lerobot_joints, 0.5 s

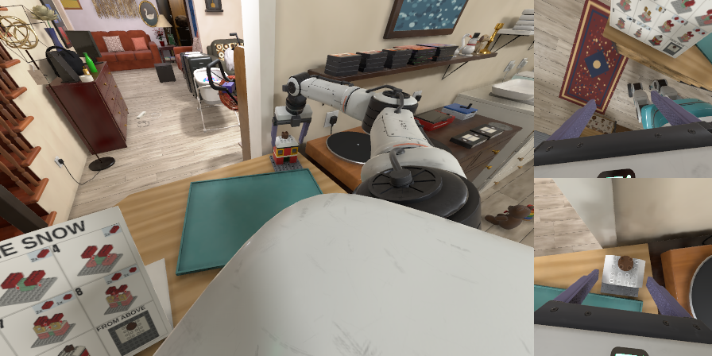R joints 61 86 -61 60 81 -72 23, 403 -756 115, 20 -23 -95, -75 -67 0, 111. L joints -2 128 44 120 -37 99 -130, 269 258 382, 0 0 -100, 0 -100 0, 128. Torso joints 375. Base. Head -60 40. Camera 112 -74 533, 38 -66 -65, -87 -50 0
{"right_j1.pos": 60.8, "right_j2.pos": 85.8, "right_j3.pos": -61.0, "right_j4.pos": 60.4, "right_j5.pos": 81.4, "right_j6.pos": -72.5, "right_j7.pos": 23.5, "right_grip.pos": 87, "left_j1.pos": -2.3, "left_j2.pos": 127.8, "left_j3.pos": 44.3, "left_j4.pos": 119.5, "left_j5.pos": -36.9, "left_j6.pos": 98.8, "left_j7.pos": -129.5, "left_grip.pos": 100, "t1.pos": 374.6, "forward.pos": 0.0, "left.pos": 0.0, "turn_left.pos": 0.0, "pan.pos": -60.2, "tilt.pos": 40.2}

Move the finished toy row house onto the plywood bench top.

{"right_j1.pos": 70.2, "right_j2.pos": 86.7, "right_j3.pos": -51.4, "right_j4.pos": 63.8, "right_j5.pos": 73.7, "right_j6.pos": -89.9, "right_j7.pos": 22.1, "right_grip.pos": 100, "left_j1.pos": -2.3, "left_j2.pos": 127.8, "left_j3.pos": 44.4, "left_j4.pos": 119.5, "left_j5.pos": -36.8, "left_j6.pos": 98.8, "left_j7.pos": -129.5, "left_grip.pos": 100, "t1.pos": 374.5, "forward.pos": -0.2, "left.pos": 0.0, "turn_left.pos": 0.0, "pan.pos": -60.1, "tilt.pos": 40.2}
